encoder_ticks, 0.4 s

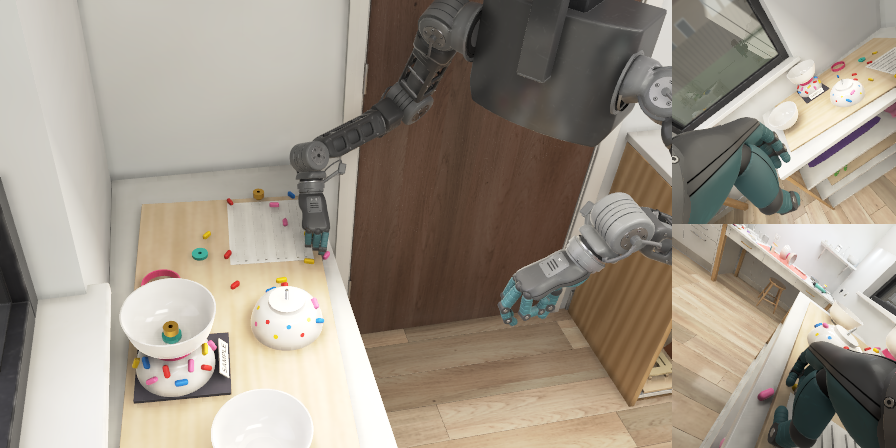R joints -23 22 15 110 57 -68 -59, 360 -334 26, 2 1 -100, 68 74 2, 18, tips 17 24 107, 17 70 108, 7 44 74, -10 40 66. L joints 32 51 -22 115 66 -79 -2, 518 242 313, 0 0 -100, -77 64 0, 40, tips 15 -19 125, 23 -74 125, 6 -74 125, -10 -40 66. Torso joints 458. Base. Camera 1408 492 1183, -62 -46 -63, -62 78 4
1781,2294,2215,3297,2697,1272,1372,18,17,24,107,17,70,108,7,44,74,-10,40,66,2410,2632,1793,3359,2804,1149,2022,40,15,-19,125,23,-74,125,6,-74,125,-10,-40,66,458,0,0,2048

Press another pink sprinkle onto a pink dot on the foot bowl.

1775,2266,2200,3282,2680,1295,1350,18,16,24,107,17,70,107,7,44,74,-10,40,66,2409,2631,1792,3359,2803,1151,2022,40,15,-19,124,23,-74,125,6,-75,125,-10,-40,66,458,0,0,2048
